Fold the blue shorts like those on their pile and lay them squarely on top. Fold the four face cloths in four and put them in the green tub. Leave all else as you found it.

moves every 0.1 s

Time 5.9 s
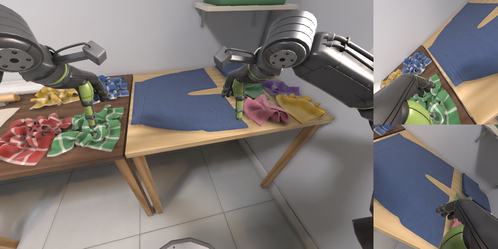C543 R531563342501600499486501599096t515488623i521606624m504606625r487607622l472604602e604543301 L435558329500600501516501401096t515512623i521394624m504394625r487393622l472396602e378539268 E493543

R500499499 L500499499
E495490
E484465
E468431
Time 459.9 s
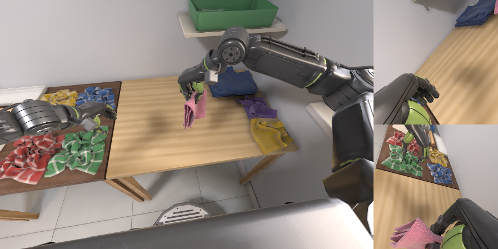C554 R500588344503600497409504541006t513526624i522546624m507548626r487548622l473549610e593551312 L423607328502599510481510402051t515486625i521420625m504420625r488420621l473418610e367544245 E492554

R520470511500512498500
R520471511499512498500
R519471511499512498500
R518471510499512498500
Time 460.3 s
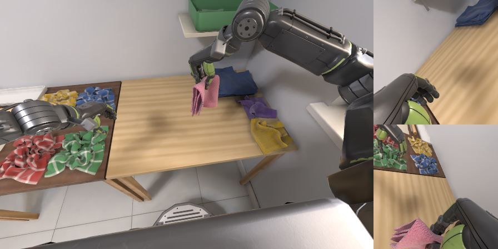C554 R509576349505600496418507557006t513526624i522546624m507548626r487548623l473549610e595545311 L423607328502599510481510402051t515486625i521420625m504420625r488420621l473418610e367544245 E492554

R518472510498512498500
R518472510498513498500
R518472510498513498500
R518473510498512498500e499482498
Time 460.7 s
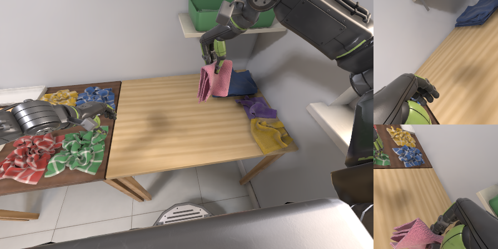C554 R516564354507599492431511571006t512526624i522546624m507548626r487548623l473549610e595539310 L423607328502599510481510402051t515486625i521420625m504420625r488420621l473418610e367544245 E492554

R518473511498512499500
R519473511498513499500
R519474511498513498500
R519474511498513498500
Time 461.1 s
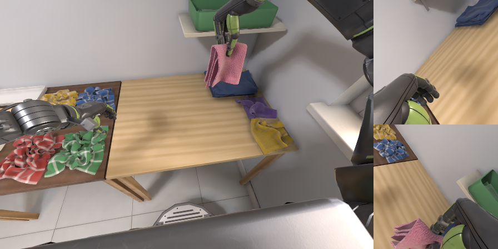C554 R524552359506599487446514583006t512526624i522546624m507548626r487548623l473549610e595532309 L423607328502599510481510402051t515486625i521420625m504420625r488420621l473418610e367544245 E492554

R519474511498513498500t506534488
R519475511498512498500
R518476511499512498500
R515480508499510499500
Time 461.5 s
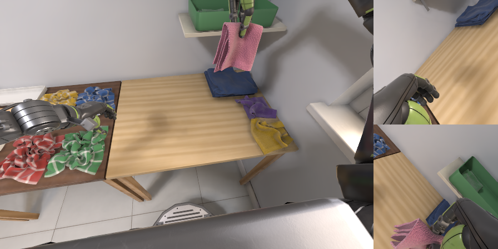C554 R532541365506598483463518591006t511526624i522546624m507549626r487549623l473549610e592526309 L423607328502599510481510402051t515486625i521420625m504420625r488420621l473418610e367544245 E492554

R511486505499507499500
R506492503
hold
hold
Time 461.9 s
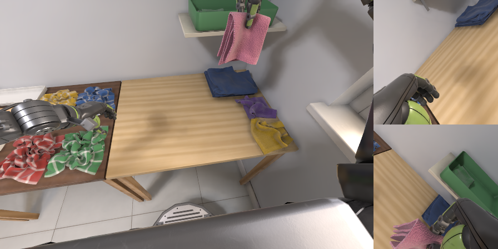C554 R535538367506598482469519593006t511526624i522546624m507549626r487549623l473549610e590523309 L423607328502599510481510402051t515486625i521420625m504420625r488420621l473418610e367544245 E492554

R501499498500501500500
hold
hold
hold
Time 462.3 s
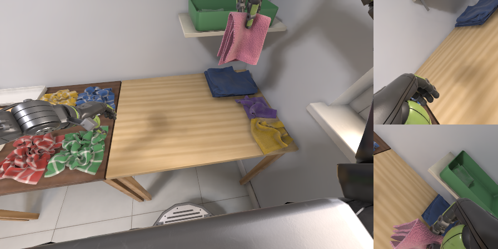C554 R535538367506598482470519593006t511526624i522546624m507549626r487549623l473549610e590523309 L423607328502599510481510402051t515486625i521420625m504420625r488420621l473418610e367544245 E492554

B501500499
B507500497
B515500492
B524500487
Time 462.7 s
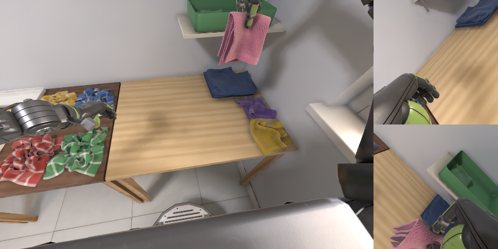C553 R535537367506598482470519593006t511527624i522546624m507549626r487549623l473549610e590523311 L423606329502599510481511402051t515486625i521420625m504420625r488420621l473418610e367544247 E492554

B533499483
B540499479
B545499476
B549498474
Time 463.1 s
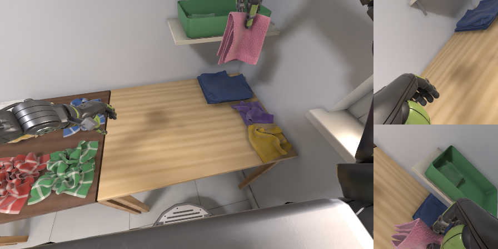C554 R535538367506598482470519593006t511527624i522546624m507549626r487549623l473549610e590523310 L423607329502599510481510402051t515486625i521420625m504420625r488420621l473418610e367544245 E492554

B552498473
B553498472
B552498472
B551498473
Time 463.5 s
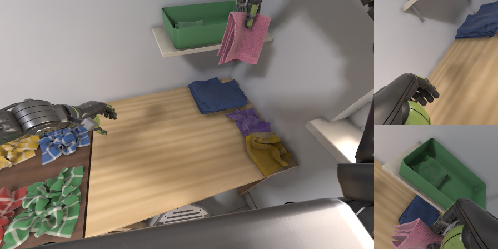C554 R535538367506598482470519593006t510527624i522546624m507549626r487549623l473549610e590523309 L423607328502599510481510402051t515486625i521420625m504420625r488420621l473418610e367544244 E492554

B547499475
B542499478
B535499481
B527499485
